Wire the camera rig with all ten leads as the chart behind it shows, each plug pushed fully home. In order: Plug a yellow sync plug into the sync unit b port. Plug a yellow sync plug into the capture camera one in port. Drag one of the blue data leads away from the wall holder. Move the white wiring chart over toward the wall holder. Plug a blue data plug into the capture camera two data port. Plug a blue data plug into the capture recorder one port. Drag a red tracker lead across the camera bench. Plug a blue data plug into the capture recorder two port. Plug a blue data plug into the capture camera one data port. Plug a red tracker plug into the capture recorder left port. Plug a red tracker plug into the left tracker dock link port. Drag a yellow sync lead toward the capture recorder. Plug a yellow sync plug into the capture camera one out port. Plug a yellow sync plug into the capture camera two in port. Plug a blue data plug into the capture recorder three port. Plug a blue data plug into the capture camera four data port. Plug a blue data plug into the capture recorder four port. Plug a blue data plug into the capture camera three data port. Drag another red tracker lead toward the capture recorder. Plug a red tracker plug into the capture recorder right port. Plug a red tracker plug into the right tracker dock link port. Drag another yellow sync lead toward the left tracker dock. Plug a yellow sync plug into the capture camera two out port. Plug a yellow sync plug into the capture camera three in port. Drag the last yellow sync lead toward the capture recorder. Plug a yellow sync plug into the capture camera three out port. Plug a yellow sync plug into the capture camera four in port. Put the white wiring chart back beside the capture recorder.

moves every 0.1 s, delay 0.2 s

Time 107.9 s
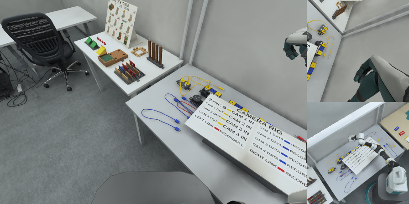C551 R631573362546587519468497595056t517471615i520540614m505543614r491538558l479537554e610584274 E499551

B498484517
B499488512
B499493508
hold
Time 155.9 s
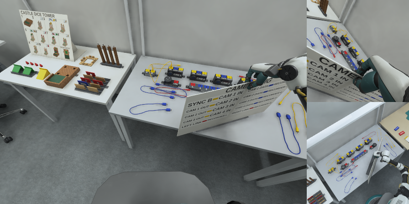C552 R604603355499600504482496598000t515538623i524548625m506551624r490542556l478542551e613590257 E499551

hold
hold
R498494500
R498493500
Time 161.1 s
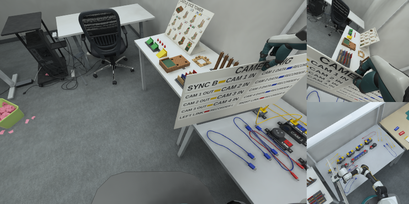C552 R596573348499600504482496598000t515538623i523549625m506550624r490543556l478542551e615578266 E499551

B501500510
hold
hold
hold
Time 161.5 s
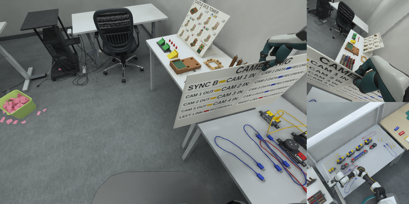C552 R596573348499600504482496598000t515538623i523549625m506551624r490543556l478542551e616578264 E499551

hold
hold
E496500
E479499
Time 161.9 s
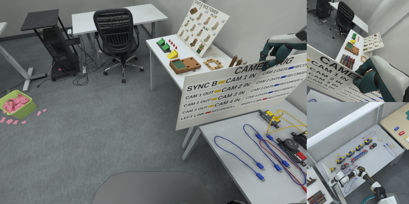C551 R596573348499600504482496598000t515538623i523549625m506550624r490543556l478542551e615579265 E499551

E451498
E418496
E387495
E362494
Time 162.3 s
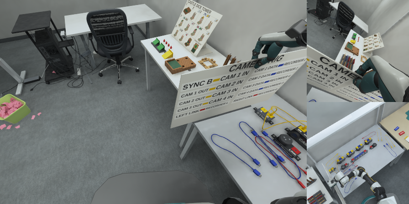C551 R584573358499600504472496596000t515538623i523549625m506550624r490543556l478542551e611579277 E493551

E346494
E340494
E345494
E360494
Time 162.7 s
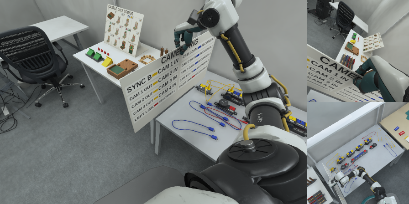C550 R504573383497600503425496566000t515538623i523549625m506550624r490543556l478542551e570579329 E461550

E384495
E418496
E452498
hold
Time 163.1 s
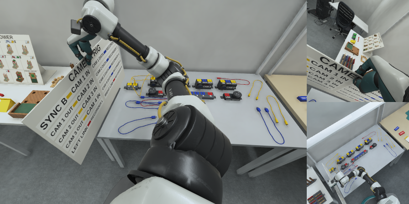C548 R421574361496600501401496515000t515538623i523549625m506550624r490543556l478542551e506580352 E428548

hold
hold
hold
hold
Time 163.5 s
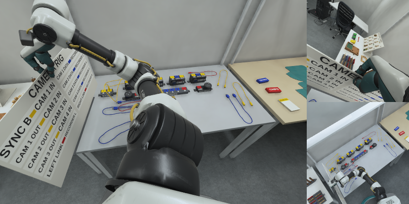C548 R406574351496600500400496504000t515538623i523549625m506550624r490543556l478542551e492580352 E422548

hold
R500496504500499500500
R498496511500498500500t505536480i493477487
R495496520500497500500
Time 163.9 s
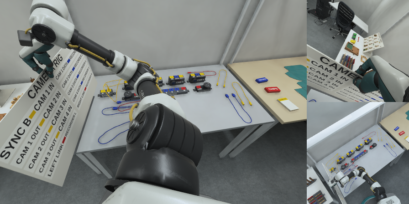C548 R406574351496600500400496503000t515538623i523549625m506550624r490543556l478542551e491580352 E422548

R493497525500495500500
R492498531501494500500
R491498535501494500500
R491497537501494500500
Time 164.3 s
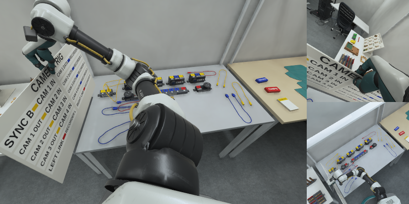C548 R404574360496600499400496498000t514538623i523548625m506551624r490543556l478542551e487580351 E422548

R491497535500494500500
R493497530
R495498523501498500500
R497504515
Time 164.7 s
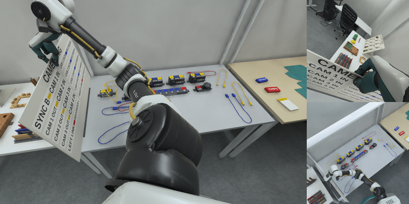C548 R400575374496600499401496490000t514538623i523548625m506551624r490543556l478542551e478579349 E422548

R499511509
R501520503
R502525500
R502528498
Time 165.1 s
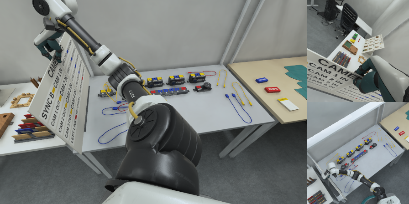C548 R399579380496600500401496489000t514538623i523548625m506551624r490543556l478542551e477579348 E422548

R501528498
R501527498
R501524498
R502520498t507537480
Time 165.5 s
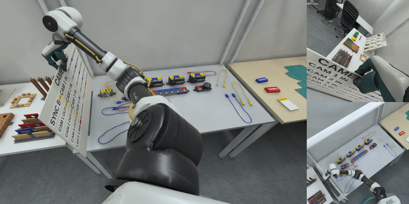C548 R398591380496600500401496489000t514538623i523548625m506551624r490543556l478542551e483584348 E422548

R502515498
R502507499
hold
R501496498
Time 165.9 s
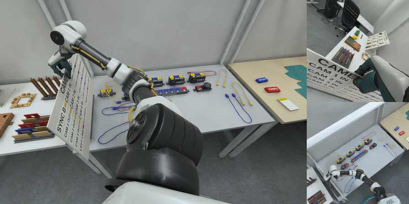C548 R399600380496600500401496489000t514538623i523548625m506551624r490543556l478542551e487586348 E422548

hold
hold
hold
hold
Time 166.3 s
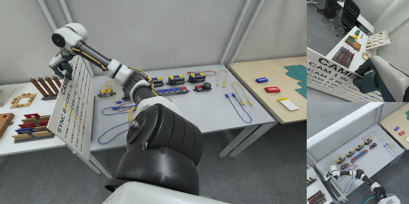C548 R399601380496600500401496489000t514538623i523548625m506551624r490543556l478542551e487587348 E422548

R502495498
hold
hold
R501495498
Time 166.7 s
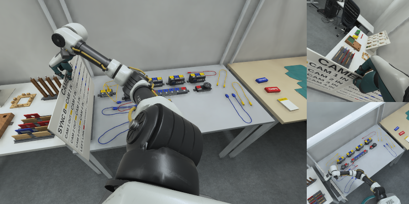C548 R399601380496600500401496489000t514538623i523548625m506551624r490543556l478542551e487587348 E422548

hold
hold
R501500491503502501500
R500505486506504501500
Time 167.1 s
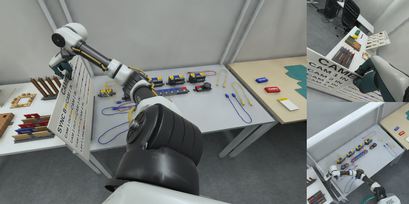C548 R399601380496600500401496489000t514538623i523548625m506551624r490543556l478542551e487586348 E422548

R501508486505504501500
R500507492
R498505497
R493503498500500499500
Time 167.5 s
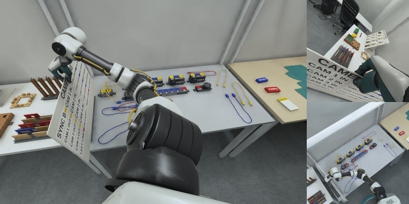C548 R398604377495600505400496493000t514538623i523548625m506551624r490543556l478542551e491589348 E422548

R488501497501500498500
R483500495501500498500
R481500494501500498500
R479501494501500497500
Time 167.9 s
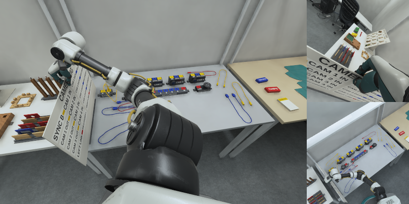C548 R396607377496600505400497494000t514538623i523548625m506551624r490543556l478542551e486592345 E422548

R478503494501500497500
R479504495501500497500
R482505496501500498500
R486506497501500498500
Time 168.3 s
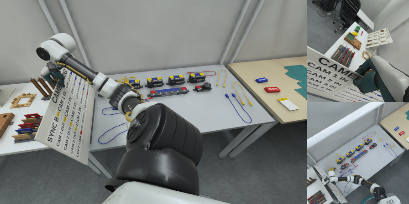C548 R387609376500600506400501494000t514538623i523548625m506551624r490543556l478542551e469595337 E422548

R491505498
R495504498
hold
hold
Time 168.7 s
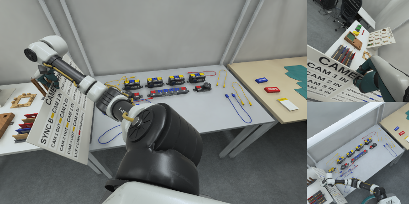C548 R381610375503600507400503493000t514538623i524548625m506551624r490543556l478542551e462594334 E422548

hold
R506498499
R510495500
R516492502500500501500
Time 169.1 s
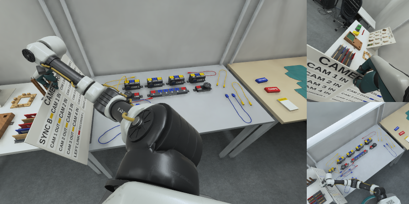C548 R381610375503600507400503493000t514538623i524548625m506551624r490543556l478542551e462594333 E422548

R522491503500500503500
R526490504499500504500
R528491504499500504500
R526492503t508536480i493477486m499484490
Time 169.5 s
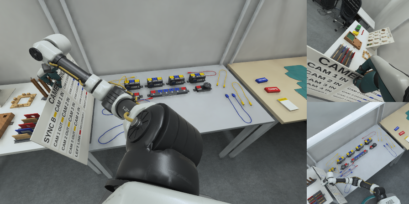C548 R388608376500600507400501494000t514538623i523548625m506551624r490543556l478542551e472595338 E422548

R522492502500500502500
R517491501500500502500
R513489500
R510488500500499501500
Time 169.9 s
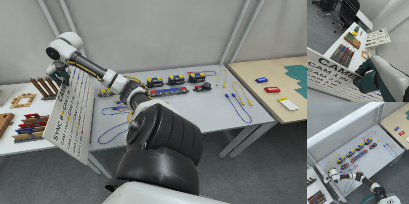C548 R396607377497600506400497494000t514538623i523548625m506551624r490543556l478542551e486592345 E422548

R509489500
R509492500
R509493500
R509495500
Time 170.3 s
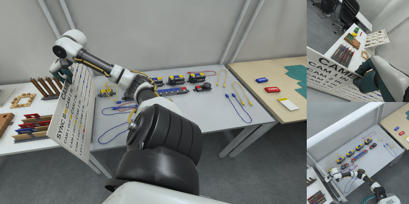C548 R399605378496600506400497493000t514538623i523548625m506551624r490543556l478542551e491589347 E422548

R509497500
R507499499
R505500499
R503500499
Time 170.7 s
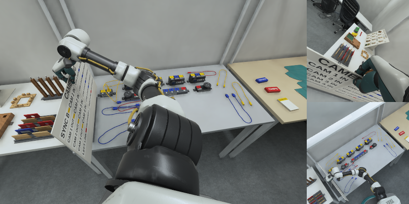C548 R402605378496600506400497493000t514538623i523548625m506551624r490543556l478542551e497586350 E422548

R501501499
R497500498
R493499497500500499500
R488498495
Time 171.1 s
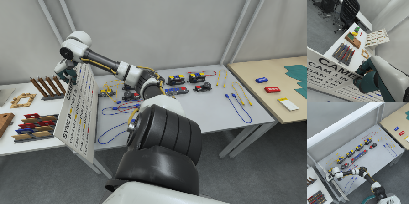C548 R402607379496600506400497493000t514538623i523548625m506551624r490543556l478542551e497587350 E422548

R483499494501500498500
R478500493501501497500
R476502493501501497500
R476502493501500497500i494478488
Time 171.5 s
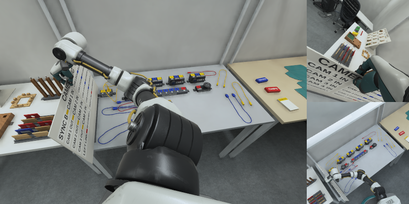C548 R396608378499600506400499493000t514538623i523548625m506551624r490543556l478542551e484593344 E422548

R478503494501500497500
R481503494
R485502495501500498500
R490501496
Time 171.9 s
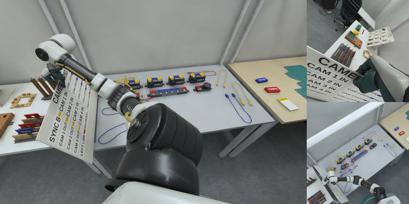C548 R387610376503600507400503494000t514538623i523548625m506551624r490543556l478542551e470595337 E422548

R494499497
R497499497i493477487m499483489
hold
hold
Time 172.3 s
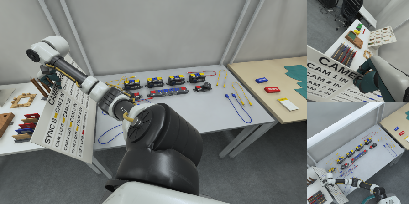C548 R384611375504600507400505493000t514538623i523548625m506551624r490543556l478542551e465595334 E422548

hold
Rt504520492i496488494m499491495
Rt499500500i499500500m500499500
R502499499t500498500i501502500m500502500
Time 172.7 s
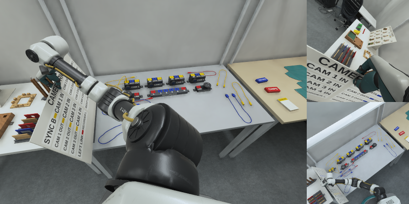C548 R384611375504600507400505493000t514538623i523548625m505551625r490543556l478542551e465595334 E422548

Rt501496500i501503500m501503500
Rt501490500i501515500m500510499r500499502l500499501
Rt501481500i501524499m500523499r500500504l501497503
Rt501486500i500523498m500521499r500499504l500499504
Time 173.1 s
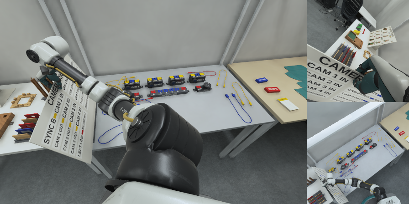C548 R384611375504600507400504493009t514533624i524555626m506557625r490543556l478541551e465595334 E422548

Rt500493501i500511500m501511501r500497504l501499503
Rt500499501m501501501r500497504l501500505
Ri500499501r500499505
Rl500500504
